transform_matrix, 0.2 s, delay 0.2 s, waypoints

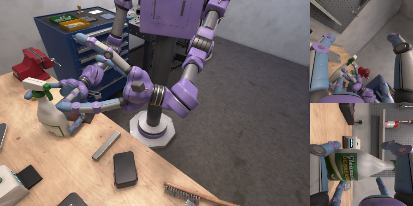R 734 -395 110, 98 -20 0, -14 -70 70, 163, tips 0 -93 179, 90 0 179, 0 90 179, -90 0 179. L 762 -209 321, 0 -99 12, 0 12 99, 195, tips 0 110 179, 110 0 179, 0 -110 179, -110 0 179. Camera 1096 -19 591, -72 1 -70, -9 99 11
right matrix: 0.142 -0.141 0.980 0.734 0.690 -0.696 -0.200 -0.395 0.710 0.704 -0.002 0.110; gripper: 0.163; thumb: 0.000 -0.093 0.179; index: 0.090 0.000 0.179; middle: 0.000 0.090 0.179; ring: -0.090 0.000 0.179
left matrix: 1.000 -0.002 0.002 0.762 0.002 0.120 -0.993 -0.209 0.002 0.993 0.120 0.321; gripper: 0.195; thumb: 0.000 0.110 0.179; index: 0.110 0.000 0.179; middle: 0.000 -0.110 0.179; ring: -0.110 0.000 0.179

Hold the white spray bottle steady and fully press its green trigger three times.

right matrix: 0.143 -0.140 0.980 0.736 0.689 -0.696 -0.200 -0.396 0.710 0.704 -0.003 0.110; gripper: 0.149; thumb: 0.000 -0.086 0.179; index: 0.082 0.000 0.179; middle: 0.000 0.082 0.179; ring: -0.082 0.000 0.179
left matrix: 1.000 -0.013 0.000 0.762 0.001 0.115 -0.993 -0.208 0.013 0.993 0.115 0.322
